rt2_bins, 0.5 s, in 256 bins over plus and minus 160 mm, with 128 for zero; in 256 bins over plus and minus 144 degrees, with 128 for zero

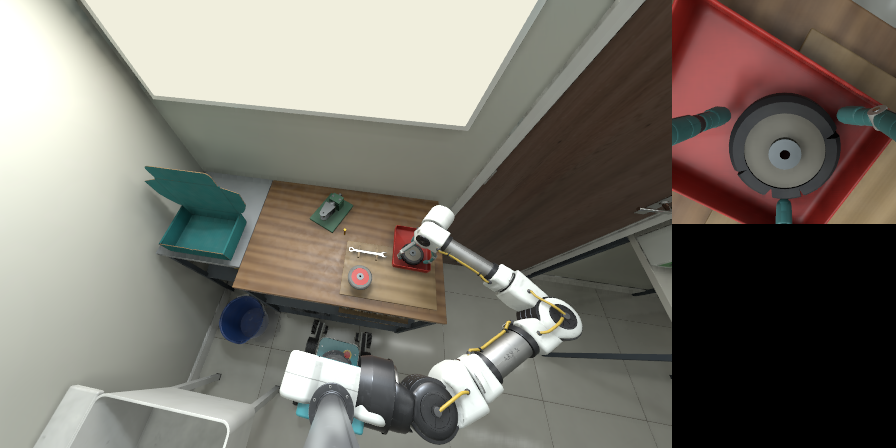R 543 -235 38, 0 0 -100, -100 -5 0, 108, tips 0 -60 199, 52 30 200, -52 30 200. Camera 107 6 969, 47 12 -87, 23 -97 -1

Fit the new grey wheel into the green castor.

0 113 148 173 128 128 128 84 128 124 129 131 129 128 125 129 128
